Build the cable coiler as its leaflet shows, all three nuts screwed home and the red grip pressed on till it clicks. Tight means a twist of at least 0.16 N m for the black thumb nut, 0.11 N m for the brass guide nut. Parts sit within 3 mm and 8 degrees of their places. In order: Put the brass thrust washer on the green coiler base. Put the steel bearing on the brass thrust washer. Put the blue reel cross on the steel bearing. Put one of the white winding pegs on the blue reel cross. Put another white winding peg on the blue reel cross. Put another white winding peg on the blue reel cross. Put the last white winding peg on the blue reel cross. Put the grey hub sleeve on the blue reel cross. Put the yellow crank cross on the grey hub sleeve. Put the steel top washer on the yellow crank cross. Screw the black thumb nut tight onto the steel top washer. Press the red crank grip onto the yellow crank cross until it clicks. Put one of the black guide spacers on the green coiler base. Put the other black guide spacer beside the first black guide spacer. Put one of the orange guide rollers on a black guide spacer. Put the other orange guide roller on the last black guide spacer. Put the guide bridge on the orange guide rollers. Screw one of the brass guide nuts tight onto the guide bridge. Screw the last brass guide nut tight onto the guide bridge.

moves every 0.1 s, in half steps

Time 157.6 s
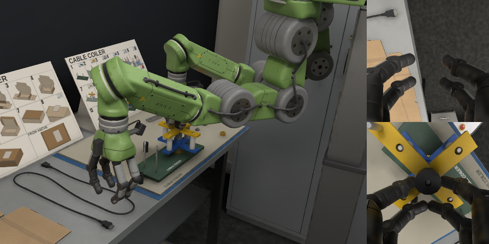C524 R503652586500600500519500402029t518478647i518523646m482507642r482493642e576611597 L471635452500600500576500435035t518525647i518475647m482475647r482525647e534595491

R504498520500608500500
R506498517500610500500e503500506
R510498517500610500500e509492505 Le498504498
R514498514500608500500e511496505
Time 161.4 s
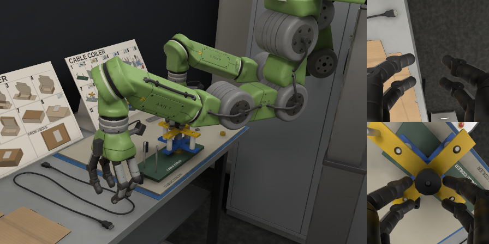C524 R503652585500600500522500402036t519474646i518526647m482526647r482474647e578604597 L471635453500600500576500435035t518525647i518475647m482475647r482525647e534596491

Rt500509500i500492500m500492500r500508500
Rt500503498i500492497m500495498r500505498
R502500502500502502500t500511494i500480491m500487493r500514493
Rt500519491i500470486m500478488r500523488
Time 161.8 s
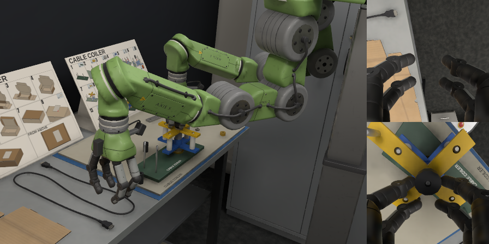C524 R503652585500600500521500402031t519477646i518524647m482515644r482486644e578604597 L471635453500600500576500435035t518525647i518475647m482475647r482525647e534596491

Rm500481491r500519490
R500498502500500500500t500521492i500469487m500487495r500513494
R500498502500504500500r500511496
R501498506500524500500
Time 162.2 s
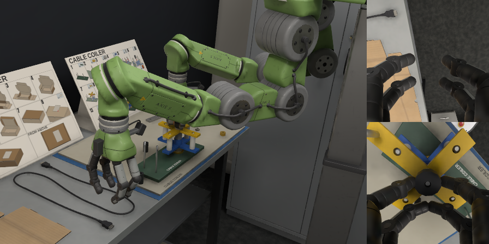C524 R503652586500600500519500402029t519478646i518523646m482506641r482495641e578604597 L471634453500600500576500435035t518525647i518475647m482475647r482525647e534596491

R499498510500546500500r500511495
R501498510500556500500
R501496510500558500500
R503498512500558500500
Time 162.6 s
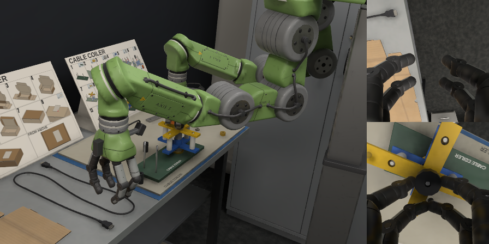C524 R503652587500600500481500402029t519478646i518523646m482506641r482495641e578606598 L471635452500600500576500435035t518525647i518475647m482475647r482525647e534596491

R503498512500558502500
R505498511500558502500
R505498511500558500500
R505498509500558500500
